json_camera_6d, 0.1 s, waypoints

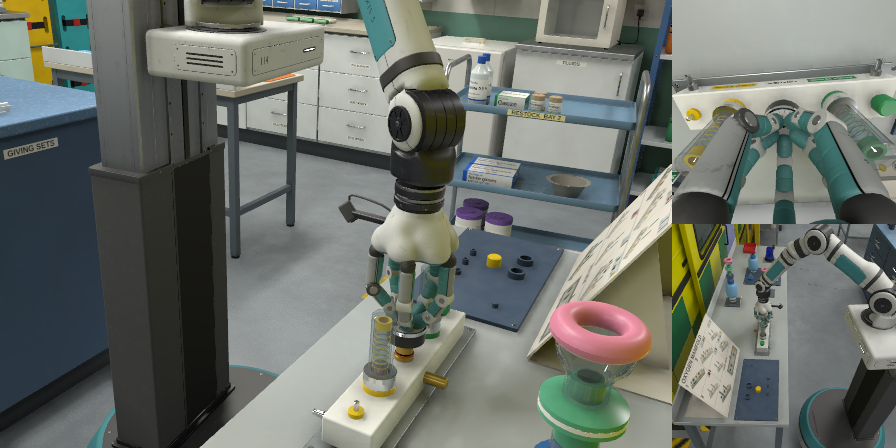R 92 116 836, -4 93 37, 100 2 5, 12, tips 0 -14 146, 14 -5 146, 8 11 146, -8 12 146, -13 -4 146. Base. Camera 515, 4 -93 -38
{"arm": {"position": [0.092, 0.116, 0.836], "rotation": [-0.043, -0.376, 0.926, 0.998, 0.021, 0.055], "gripper": 0.012, "thumb": [0.000, -0.014, 0.146], "index": [0.014, -0.005, 0.146], "middle": [0.008, 0.011, 0.146], "ring": [-0.008, 0.012, 0.146], "little": [-0.013, -0.004, 0.146]}, "base": [0.000, 0.000, 0.000]}

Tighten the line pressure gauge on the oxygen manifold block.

{"arm": {"position": [0.092, 0.121, 0.839], "rotation": [0.423, -0.323, 0.847, 0.905, 0.193, -0.378], "gripper": 0.013, "thumb": [0.000, -0.015, 0.147], "index": [0.014, -0.005, 0.146], "middle": [0.007, 0.013, 0.147], "ring": [-0.009, 0.012, 0.147], "little": [-0.014, -0.005, 0.146]}, "base": [0.000, 0.000, 0.000]}
